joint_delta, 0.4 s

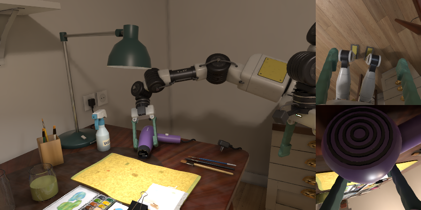R joints -21 140 36 46 -36 78 60, 789 -459 34, 11 66 -74, -93 32 15, 63. L joints 170 0 -86 102 -84 40 -164, 458 -28 115, -9 0 -100, 0 -100 0, 124. Torso joints 122. Camera 946 408 441, -23 -94 -27, -97 25 -4

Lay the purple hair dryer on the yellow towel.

R523510482491495523506490
